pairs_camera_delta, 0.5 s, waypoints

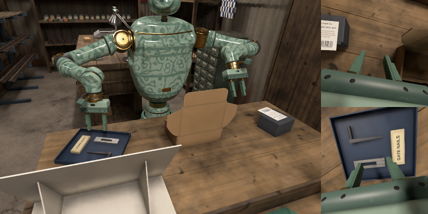R -270 87 853, -1 96 29, -100 -2 3, 56. L 378 -62 967, 16 98 -9, -95 13 -28, 44. Base. Camera 583, 2 -88 -48

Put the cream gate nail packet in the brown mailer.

R: position x=-80 y=+7 z=-12 rotation rx=+3.7 ry=+4.6 rz=+3.1 | L: position x=+0 y=+0 z=+0 rotation rx=+0.0 ry=+0.0 rz=+0.0
